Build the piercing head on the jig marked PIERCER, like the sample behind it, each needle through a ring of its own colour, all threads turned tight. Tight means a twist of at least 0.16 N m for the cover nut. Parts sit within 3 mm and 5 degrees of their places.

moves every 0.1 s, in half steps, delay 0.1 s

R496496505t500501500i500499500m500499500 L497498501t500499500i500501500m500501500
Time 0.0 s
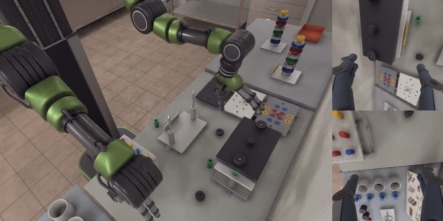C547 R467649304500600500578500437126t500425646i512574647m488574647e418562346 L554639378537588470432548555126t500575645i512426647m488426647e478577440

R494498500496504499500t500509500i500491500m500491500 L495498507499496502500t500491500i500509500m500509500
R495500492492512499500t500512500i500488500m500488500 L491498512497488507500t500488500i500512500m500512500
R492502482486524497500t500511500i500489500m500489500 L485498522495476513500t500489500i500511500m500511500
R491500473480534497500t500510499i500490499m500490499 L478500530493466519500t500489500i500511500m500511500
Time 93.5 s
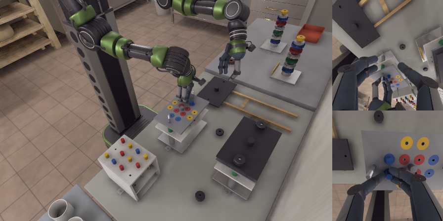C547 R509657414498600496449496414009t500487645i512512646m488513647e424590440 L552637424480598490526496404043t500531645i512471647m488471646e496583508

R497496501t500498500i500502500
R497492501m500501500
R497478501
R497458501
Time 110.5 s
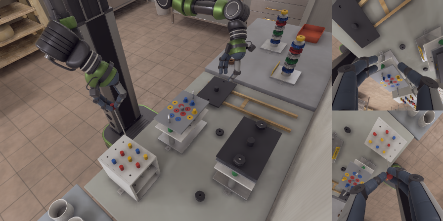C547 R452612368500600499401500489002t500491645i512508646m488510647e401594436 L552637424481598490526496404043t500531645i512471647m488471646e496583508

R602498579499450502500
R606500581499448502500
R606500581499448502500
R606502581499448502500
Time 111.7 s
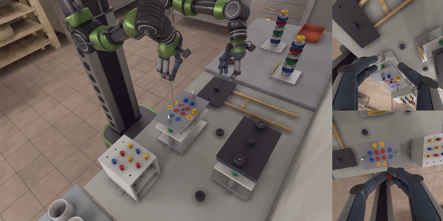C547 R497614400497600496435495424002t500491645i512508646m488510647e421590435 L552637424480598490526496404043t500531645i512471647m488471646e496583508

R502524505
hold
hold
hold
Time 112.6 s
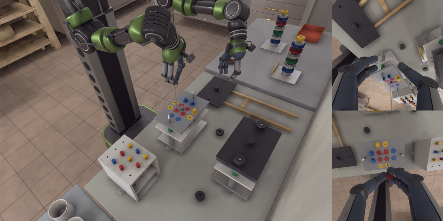C547 R498620401497600496437495422002t500491645i512508646m488510647e421590437 L552637424480598490526496404043t500531645i512471647m488471646e496583508

R499510502
R499512502
R499512502
hold
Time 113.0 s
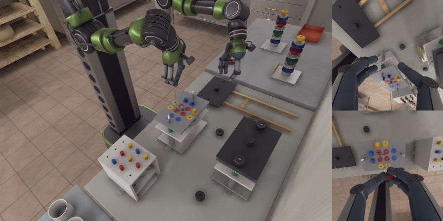C547 R498622401497600496437495422002t500491645i512508646m488510647e421590437 L552637424480598490526496404043t500531645i512471647m488471646e496583508

R497502501
hold
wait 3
R497498501
hold
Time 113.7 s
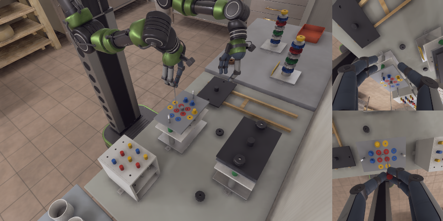C547 R498623401497600496437495422002t500491645i512508646m488510647e420590437 L552637424480598490526496404043t500531645i512471647m488471646e496583508

hold
R498516499502500501500i500496499m500490496
R499534497504500500500
R499552497
R499562497
R498566499502498501500
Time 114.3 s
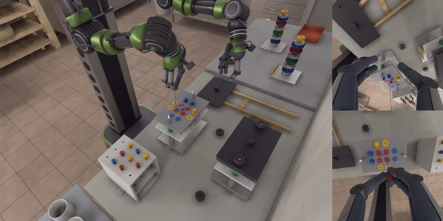C547 R498629401497600498437497422002t500491645i512508647m488510647e420591437 L552637424480598490526496404043t500531645i512471647m488471646e496583508

R497566501500494500500
R497568501500486500500
R497570503498476499500
R499574504498468499500
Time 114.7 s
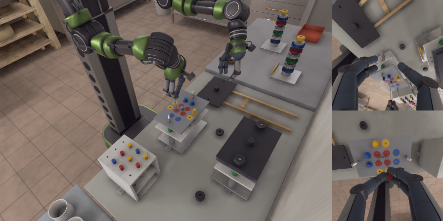C547 R498638401497600499439497420002t500491645i512508647m488510647e419591437 L552637424480598490526496404043t500531645i512471647m488471646e496583508

R499574504498466499500
R499566502499468502500
R499556502499474502500
R499542502500482500500
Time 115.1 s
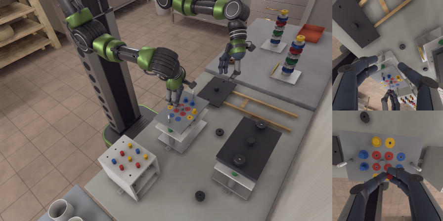C547 R498650401497600497454496411002t500491645i512508647m488510647e421590436 L552637424480598490526496404043t500531645i512471647m488471646e496583508

R497534503
hold
R497510501
hold
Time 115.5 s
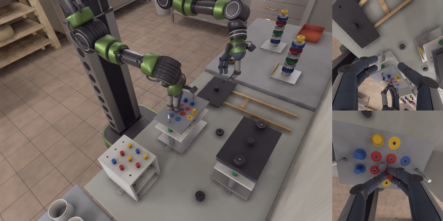C547 R498656401497600497461496408002t500491645i512508647m488510647e422589435 L552637424480598490526496404043t500531645i512471647m488471646e496583508

hold
hold
Rt500506498i500496499m500492497
Rt500502499i500499499m500497499
Rt500499500i500501500m500501500
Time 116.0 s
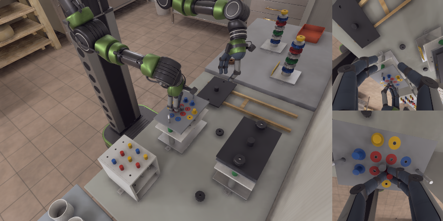C547 R498656401497600497461496408002t500490646i512508647m488510647e422589435 L552637424480598490526496404043t500531645i512471647m488471646e496583508

Rt500498500i500503500m500502500
Rt500497500i500504500m500503500
Rt500496500i500505500m500504500
Ri500504500m500504500
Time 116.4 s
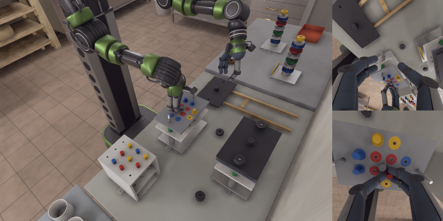C547 R498656401497600497461496408007t500488646i512510647m488513647e422589435 L552637424480598490526496404043t500531645i512471647m488471646e496583508

Ri500503500m500502500
Rm500500499
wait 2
R497496501
R497488501
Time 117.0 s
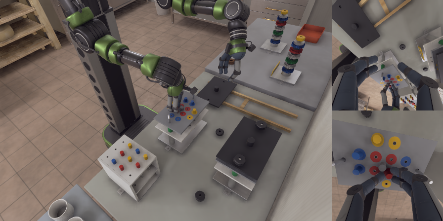C547 R498656401497600497461496408013t500485646i512514647m488515646e422589435 L552637424480598490526496404043t500531645i512471647m488471646e496583508

R497466501
R496440499500502500500t500498500i500502500m500501500
R489410483500508500500
R478394462500516500500i500501500
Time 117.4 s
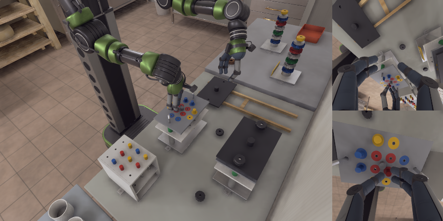C547 R498651401497600497460496408014t500484646i512515647m488515646e422590436 L552637424480598490526496404043t500531645i512471647m488471646e496583508

R459408429501528498500
R443436401501538498500
R432472380501548498500
R427496372501552498500
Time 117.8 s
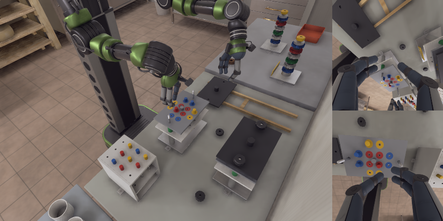C547 R492638390498600498447497415016t500483646i512516647m488516646e419590432 L552637425480598490526496404043t500531645i512471647m488471646e496583508

R426512367501554498500
R426516367499554497500
R426518367499554497500
R424518367499552497500
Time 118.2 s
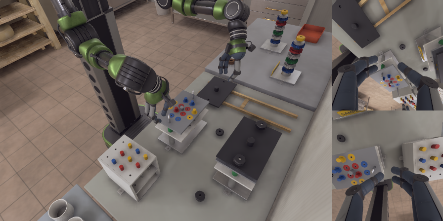C547 R483639372498600499428498431016t500483646i512516647m488516646e416589427 L552637424480598490526496404043t500531645i512471647m488471646e496583508

R424520367501552498500
R427520370501552498500
R434530385501546498500
R446542405499538497500
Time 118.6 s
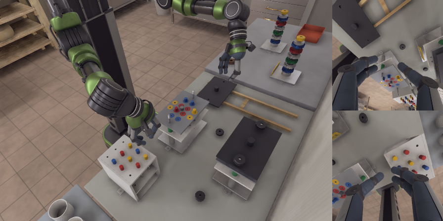C547 R470643348500600501410500457016t500483646i512516647m488516646e412585415 L552637424480598490526496404043t500531645i512471647m488471646e496583508

R463562439498526499500
R480578469
R493572491
R498556499
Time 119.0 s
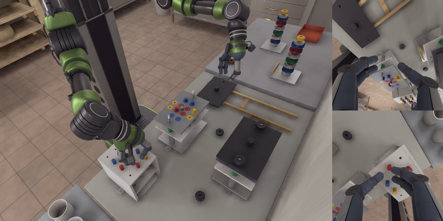C547 R464653338500600501404500470016t500483646i512516647m488516646e412582410 L552637424481598490526496404043t500531645i512471647m488471646e496583508

R499532502
hold
hold
hold
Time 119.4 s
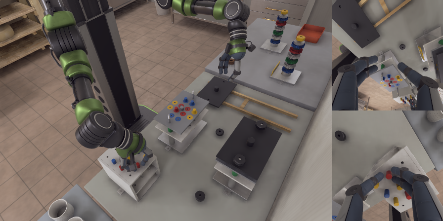C547 R464658338500600500404500471016t500483646i512516647m488516646e412581409 L552637424480598490526496404043t500531645i512471647m488471646e496583508

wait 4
R500496504
hold
hold
hold
R501496503t500505500i500496500m500496500
R501494503t500506500i500495500m500495500
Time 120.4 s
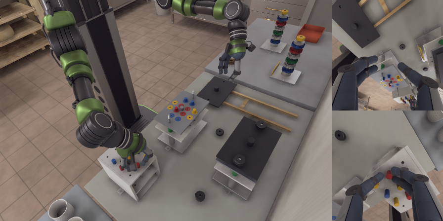C547 R464658338500600500404500471016t500483646i512516647m488516646e412581409 L552637424480598490526496404043t500531645i512471647m488471646e496583508

Rt500506500i500495500
R499490502t500506500i500495500m500495500
R499472504t500501500i500494500m500495500
R499444504t500503498i500498499m500498499
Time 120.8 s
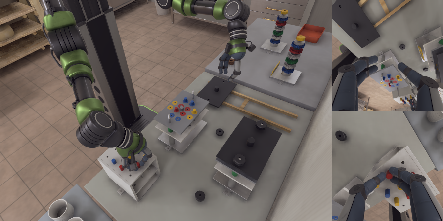C547 R464658338500600500404500471006t500489646i512511647m488512647e412581409 L552637424480598490526496404043t500531645i512471647m488471646e496583508

R499406504t500506497i500497498m500497498
R499376502t500510495i500496497m500495497
R499358504t500510496i500494497m500494497
R499350504
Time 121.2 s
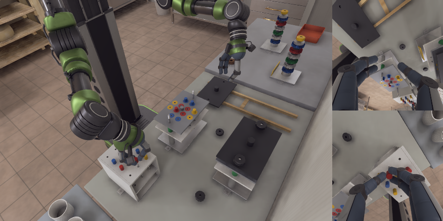C547 R464644338500600500404500471003t500490645i512510646m488511646e411583412 L552637424480598490526496404043t500531645i512471647m488471646e496583508

R499346504t500508497m500493497
R500346506t500507497
R506350517502502501500
R517358534502506501500
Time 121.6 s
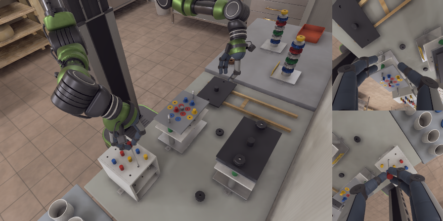C547 R464623338500600500404500471002t500491645i512509646m488511646e412582411 L552637424480598490526496404043t500531645i512471647m488471646e496583508

R533384564502512501500
R550416594501516503500
R562454618501520503500
R571480629499524502500
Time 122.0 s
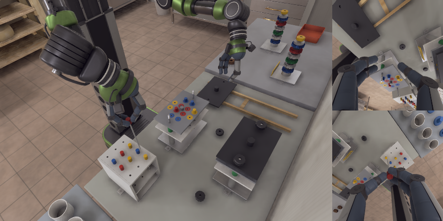C547 R469604345500600500403500476002t500491645i512509646m488511646e414582411 L552637424481598491526496404043t500531645i512471647m488471646e496583508

R574498633499524502500
R573506635501524503500
R573508635501524503500
R573510635501526503500
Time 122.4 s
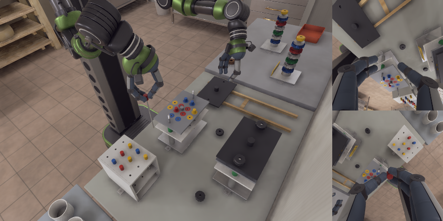C547 R481602367498600500401498490002t500491645i512509646m488511646e417588426 L552637424480598490526496404043t500531645i512471647m488471646e496583508

R574510633499526502500
R573510635499526502500
R574512633500524500500
R571518629500524500500
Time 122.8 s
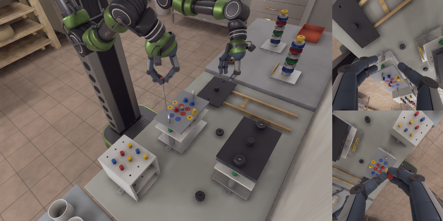C547 R492604385497600500400497502002t500491645i512509646m488511646e418590434 L552637424480598490526496404043t500531645i512471647m488471646e496583508

R563542611500520500500
R548566589500516500500
R529580558
R514576531
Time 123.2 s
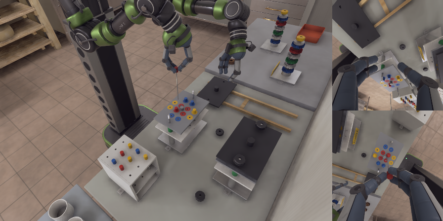C547 R502609403496600501401496513002t500491645i512509646m488511646e419592442 L552637425480598490526496404043t500531645i512471647m488471646e496583508

R502554511500502500500
hold
hold
hold
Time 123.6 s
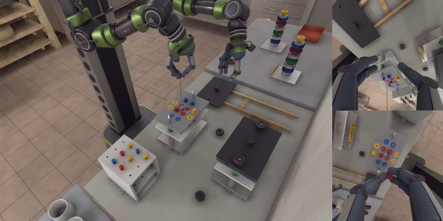C547 R504619407496600501401496516002t500491645i512509646m488511646e417593445 L552637424480598490526496404043t500531645i512471647m488471646e496583508

hold
hold
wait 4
R498506499
R498514499
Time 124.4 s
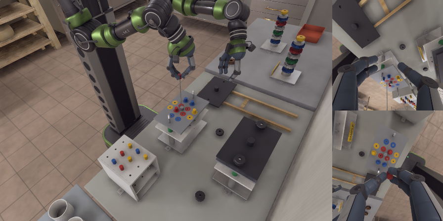C547 R504620407496600501401496516002t500491645i512509646m488511646e416593445 L552637424480598490526496404043t500531645i512471647m488471646e496583508

R498518499
R497518501
R497512501
hold
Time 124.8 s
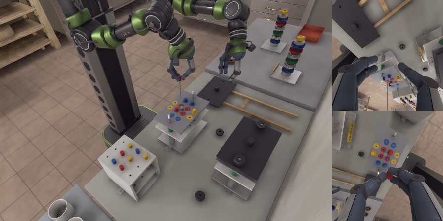C547 R504622407496600501401496516002t500491645i512509646m488511646e415593445 L552637424480598490526496404043t500531645i512471647m488471646e496583508

hold
Rt500506498m500492497
hold
hold
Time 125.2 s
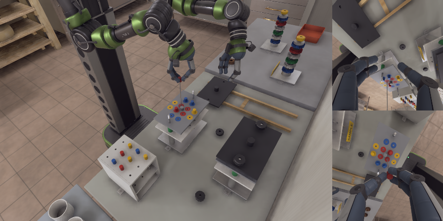C547 R504623407496600501401496516002t500491645i512509646m488511646e415593445 L552637424480598490526496404043t500531645i512471647m488471646e496583508

R497518501501500498500
R496538500501500496500
R496558500
R496566500
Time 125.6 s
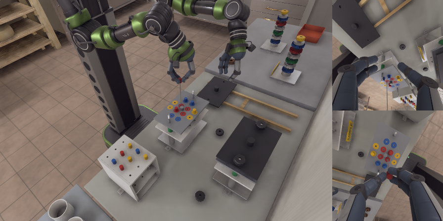C547 R504625407496600501401496516002t500491645i512509646m488511646e415594446 L552637424480598490526496404043t500531645i512471647m488471646e496583508

R497574501501502498500t500507497i500496499
R497578501
R499590502500506500500
R499598502499510502500
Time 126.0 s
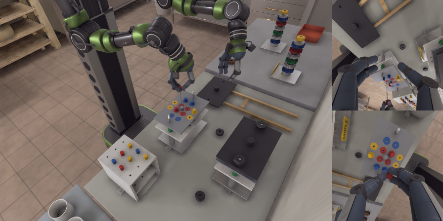C547 R504638406497600502401497516002t500491645i512509646m488511646e411595447 L552637424480598490526496404043t500531645i512471647m488471646e496583508

R499594502499510502500
R499580502499510502500
R499560502
R497542501
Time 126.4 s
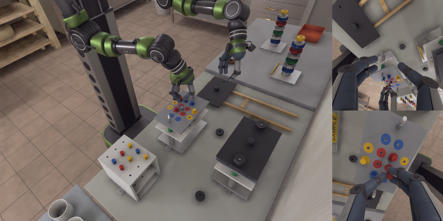C547 R504651407496600502402496521002t500491645i512509646m488511646e411595447 L552637424480598490526496404043t500531645i512471647m488471646e496583508

R498524499
hold
hold
R497500501
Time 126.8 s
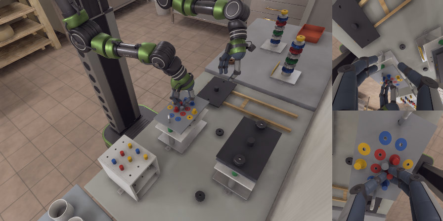C547 R504656406496600502403496522002t500491645i512509646m488511646e411595447 L552637424480598490526496404043t500531645i512471647m488471646e496583508

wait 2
Rt500503499i500498499m500496499
Rt500499500i500499500m500499500
R499500502t500498500i500502500m500501500
Rt500497500i500503500m500503500
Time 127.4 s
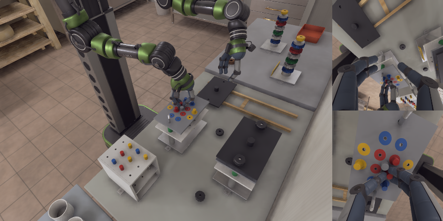C547 R504657406496600502403496522003t500490645i512509646m488511647e411595447 L552637424480598490526496404043t500531645i512471647m488471646e496583508

Rt500497500i500504500m500504500
hold
Ri500502500
Rt500498500m500499500
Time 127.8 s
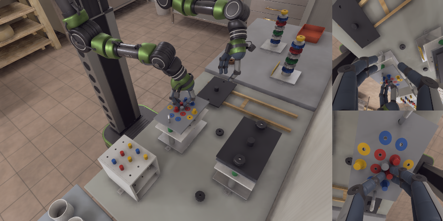C547 R504657406496600502403496522011t500486646i512513646m488515647e412595447 L552637424480598490526496404043t500531645i512471647m488471646e496583508

R497496501i500501500m500499500
R497492501
R497478501
R497454501
R490426492t500498500i500502500m500502500
R477400481
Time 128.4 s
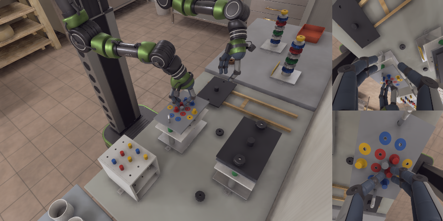C547 R504653406496600502403496522013t500485646i512514646m488514647e411595447 L552637424480598490526496404043t500531645i512471647m488471646e496583508

R455400460499498497500
R430418435499496497500
R410452415499494497500
R398482402499494497500
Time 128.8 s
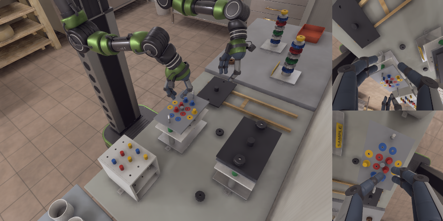C547 R499640401497600501402497522016t500483646i512516646m488516647e409595447 L552637424480598490526496404043t500531645i512471647m488471646e496583508

R393504398498492499500
R392514395498492499500
R390518394498492499500
R390520394499494497500
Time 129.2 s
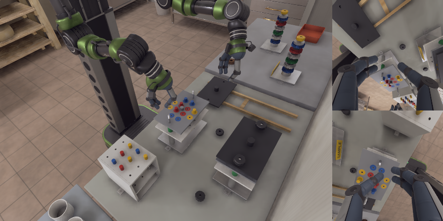C547 R483638386498600501402498518016t500483646i512516647m488516647e403596446 L552637424480598490526496404043t500531645i512471647m488471646e496583508

R390520394499494497500
R392518395499494497500
R399524404498494499500
R415536419498496499500
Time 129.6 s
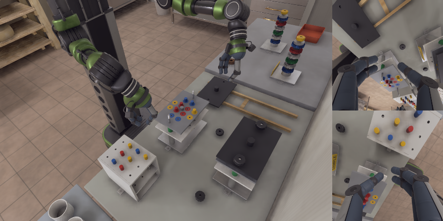C547 R464642367500600501401500514016t500483646i512516647m488516647e400596441 L552637424480598490526496404043t500531645i512471647m488471646e496583508

R438554442498496499500
R465572468
R483576487
R494566498
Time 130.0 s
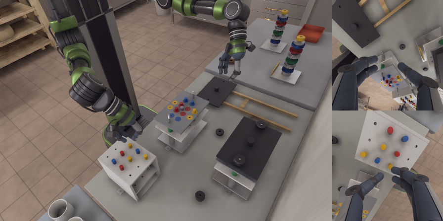C547 R455649358501600500401500512016t500483646i512516647m488516647e400595438 L552637424480598490526496404043t500531645i512471647m488471646e496583508

R497544501
hold
hold
hold
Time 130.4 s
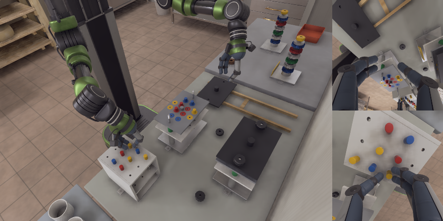C547 R455658357500600500401500512016t500483646i512516647m488516647e400595438 L552637424480598490526496404043t500531645i512471647m488471646e496583508

hold
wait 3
R500498504
hold
hold
